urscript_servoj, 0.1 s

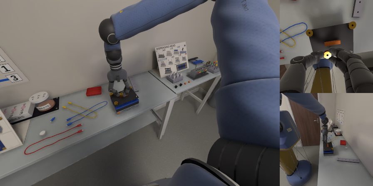R joints 127 30 -120 122 -66 21 -85, 636 -117 153, 0 -1 -100, -12 -99 1, 12, tips 0 -18 176, 15 16 177, -15 18 178. Torso joints 619. Base. Camera 133 -38 592, 69 -29 -66, -39 -92 0
servoj([2.2166, 0.5315, -2.0996, 2.1272, -1.1444, 0.3740, -1.4921])
rq_move(234)
set_thumb([0.000, -0.018, 0.176])
set_index([0.015, 0.016, 0.177])
set_middle([-0.015, 0.018, 0.178])
set_torso([0.619])
set_base([0.000, 0.000, 0.0000])

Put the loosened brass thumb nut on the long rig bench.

servoj([2.1845, 0.4655, -2.0515, 2.0935, -1.1465, 0.3699, -1.1465])
rq_move(254)
set_thumb([0.000, -0.007, 0.172])
set_index([0.015, 0.010, 0.175])
set_middle([-0.015, 0.008, 0.175])
